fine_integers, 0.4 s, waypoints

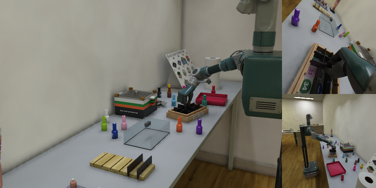R 430 -530 948, 5 8 -100, 52 85 10, 0, tips 15 38 124, 17 51 125, 7 45 63, -11 42 56, -22 42 51. Base. Camera 108 1100 1488, 34 -90 -27, -94 -35 -2
42966,-52994,94811,8527,29919,1488,0,1504,3798,12407,1667,5098,12530,664,4470,6269,-1050,4228,5594,-2220,4161,5098,0,0,0

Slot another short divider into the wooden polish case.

42949,-52978,93680,8515,29926,1483,25,1678,4966,12017,1845,4002,12096,665,4479,6270,-1024,4216,5604,-2173,4166,5122,-5,-12,0
